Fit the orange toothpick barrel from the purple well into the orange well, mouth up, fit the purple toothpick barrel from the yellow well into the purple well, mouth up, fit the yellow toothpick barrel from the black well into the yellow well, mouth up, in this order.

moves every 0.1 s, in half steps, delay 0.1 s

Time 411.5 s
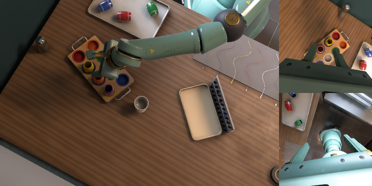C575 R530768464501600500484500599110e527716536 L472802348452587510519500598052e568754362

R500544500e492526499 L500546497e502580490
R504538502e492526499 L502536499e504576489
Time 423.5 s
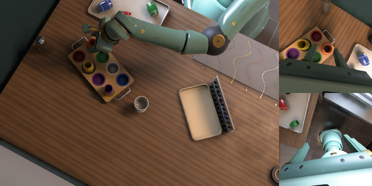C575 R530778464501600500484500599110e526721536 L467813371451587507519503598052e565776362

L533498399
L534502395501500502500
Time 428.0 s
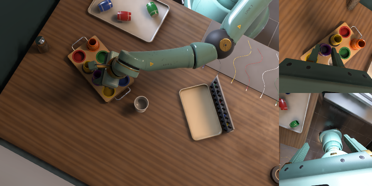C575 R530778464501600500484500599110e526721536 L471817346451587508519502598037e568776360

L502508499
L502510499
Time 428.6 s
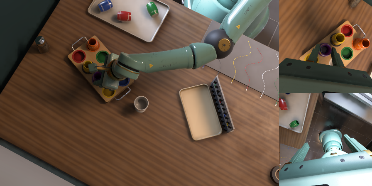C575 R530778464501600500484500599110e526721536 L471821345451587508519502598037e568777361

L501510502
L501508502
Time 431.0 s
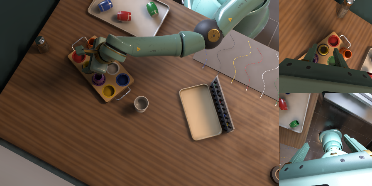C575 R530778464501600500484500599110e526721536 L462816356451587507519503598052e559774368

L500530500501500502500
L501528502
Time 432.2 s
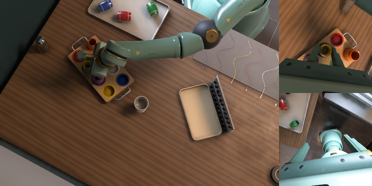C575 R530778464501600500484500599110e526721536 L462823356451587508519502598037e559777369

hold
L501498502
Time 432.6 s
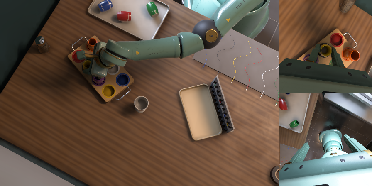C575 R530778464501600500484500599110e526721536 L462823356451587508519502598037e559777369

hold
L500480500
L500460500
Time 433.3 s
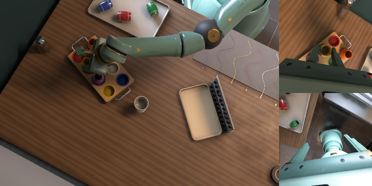C575 R530778464501600500484500599110e526721536 L462811356451587508519502598037e559771366

L530462464
L547480444
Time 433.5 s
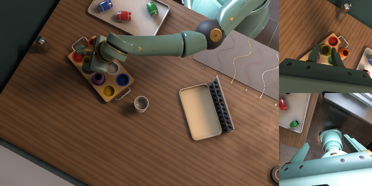C575 R530778464501600500484500599110e526721536 L464806354451587508519502598037e561770364

L557494431
L557500431
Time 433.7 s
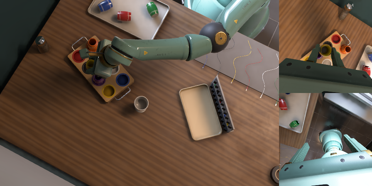C575 R530778464501600500484500599110e526721536 L469805347451587508519502598037e566770360

L550508439
L540520451
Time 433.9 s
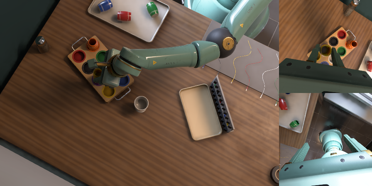C575 R530778464501600500484500599110e526721536 L475805340451587508519502598037e571771357

L524536469
L511546488
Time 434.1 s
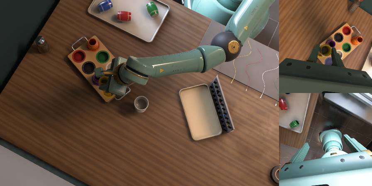C575 R530778464501600500484500599110e526721536 L479808335451587508519502598037e573772356

L506544498
L503536500
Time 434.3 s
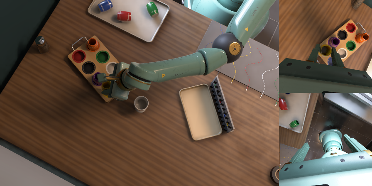C575 R530778464501600500484500599110e526721536 L479812334451587508519502598037e573773356

L502520499
hold
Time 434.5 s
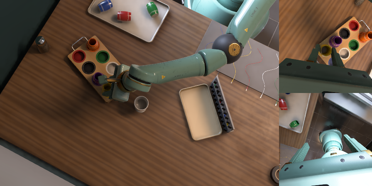C575 R530778464501600500484500599110e526721536 L480817334451587508519502598037e573775356

L501498502
hold
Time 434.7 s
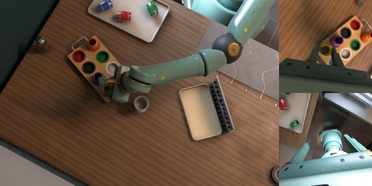C575 R530778464501600500484500599110e526721536 L480817334451587508519502598037e573775356

hold
L501502502
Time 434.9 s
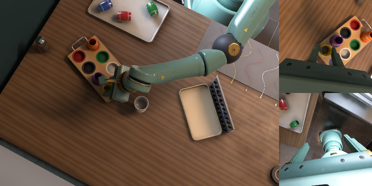C575 R530778464501600500484500599110e526721536 L480817334451587508519502598037e574775356

L504508502
L505510503
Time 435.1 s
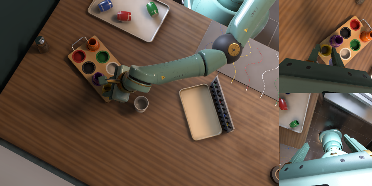C575 R530778464501600500484500599110e526721536 L480818334451587508519502598037e574776356

L504508502
L501508502
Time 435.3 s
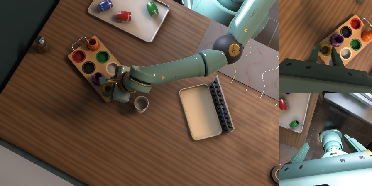C575 R530778464501600500484500599110e526721536 L480819335451587508519502598037e574776356

L501510502
L501510502
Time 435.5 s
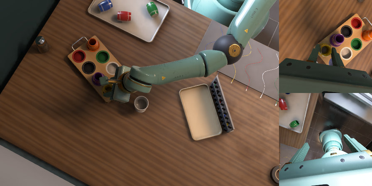C575 R530778464501600500484500599110e526721536 L480820335451587508519502598037e574777356

L501508502
L501508502
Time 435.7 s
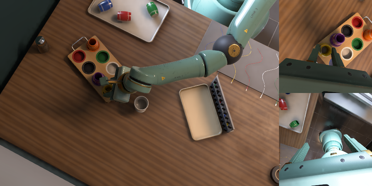C575 R530778464501600500484500599110e526721536 L480821335451587508519502598037e574777356

L502508499
L502506499
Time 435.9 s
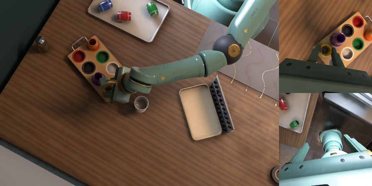C575 R530778464501600500484500599110e526721536 L480822335451587508520502598037e574778356

hold
hold
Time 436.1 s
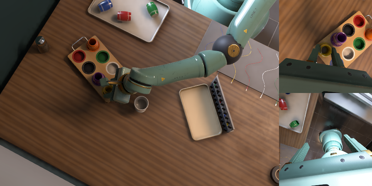C575 R530778464501600500484500599110e526721536 L480823335451587508519502598037e574778356

L501498502500500500515
hold
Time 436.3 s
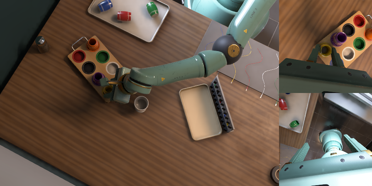C575 R530778464501600500484500599110e526721536 L480823335451587508519502598037e574778356

hold
hold
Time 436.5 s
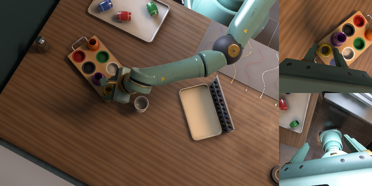C575 R530778464501600500484500599110e526721536 L480823335451587508520502598052e574778356

L500498500
L500484500
L500466500
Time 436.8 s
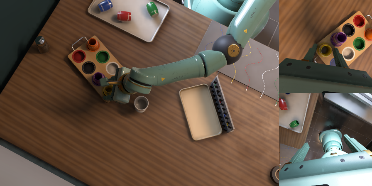C575 R530778464501600500484500599110e526721536 L480822335451587508519502598052e574777356

L503450500
L507442502500500500520
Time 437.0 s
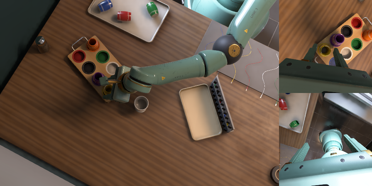C575 R530778464501600500484500599110e526721536 L480817335451587508519502598052e575776356

L521434506e526472478
L536432512
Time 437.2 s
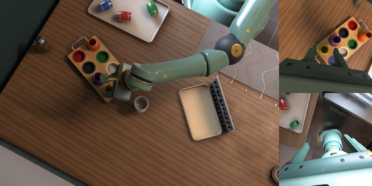C575 R530778464501600500484500599110e526721536 L482810335451587508519502598072e577773353

L547432512
L549436514
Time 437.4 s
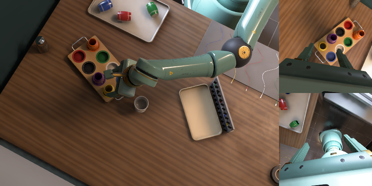C575 R530778464501600500484500599110e526721536 L487804336451587508519502598072e582770350

L539448512
L528466508
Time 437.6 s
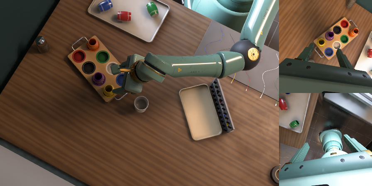C575 R530778464501600500484500599110e526721536 L491798338451587508519502598072e586768348

L515482506
hold
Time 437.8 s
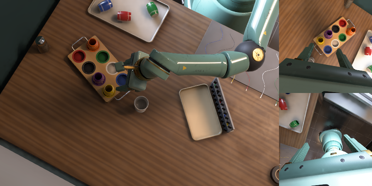C575 R530778464501600500484500599110e526721536 L493796338451587508519502598072e588767347

L501498502500502500500
L500500500
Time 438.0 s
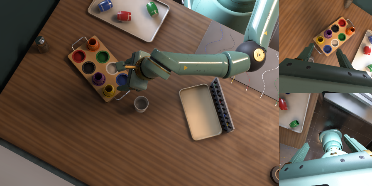C575 R530778464501600500484500599110e526721536 L493796338451587508519502598072e588767347

hold
hold
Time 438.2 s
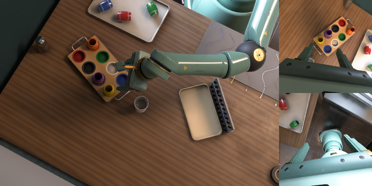C575 R530778464501600500484500599110e526721536 L493796338451587508520502598072e588767347

hold
hold
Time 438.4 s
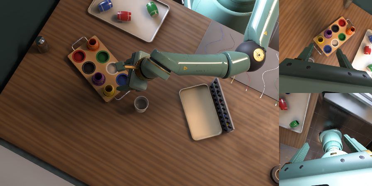C575 R530778464501600500484500599110e526721536 L493796338451587508520502598072e588767347

hold
hold
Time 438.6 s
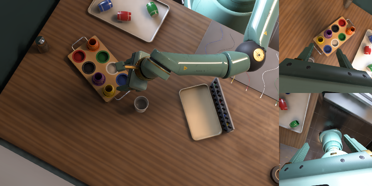C575 R530778464501600500484500599110e526721536 L493796338451587508520502598072e588767347

hold
hold
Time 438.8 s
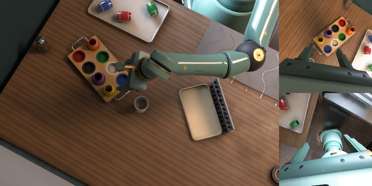C575 R530778464501600500484500599110e526721536 L493796338451587508520502598072e588767347

done
